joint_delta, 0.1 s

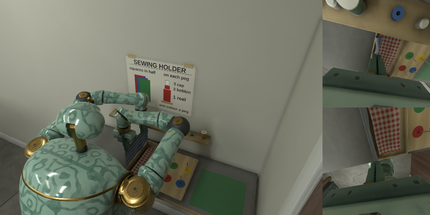R joints 121 11 -94 110 -104 103 -115, 385 11 981, 0 -2 -100, 0 -100 2, 2. L joints 121 8 -105 73 143 -100 93, 556 12 981, 0 -1 -100, 1 -100 1, 2. Torso joints 236. Base. Camera -267 -500 1749, 76 36 -53, 43 -90 1

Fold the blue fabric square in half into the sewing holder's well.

R507551492544502503490498 L490451508449505499501498
